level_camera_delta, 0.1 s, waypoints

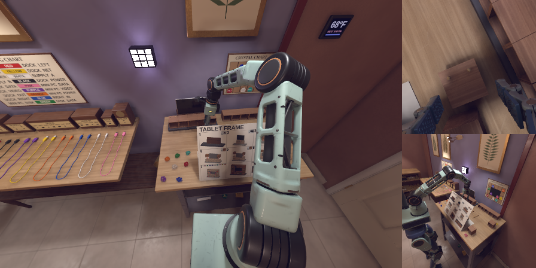R 30 596 608, -15 99 1, 7 0 100, 81. Base. Camera 706, 0 74 67, 100 0 0

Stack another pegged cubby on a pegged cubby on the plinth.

R489506492500486498500 B500501500
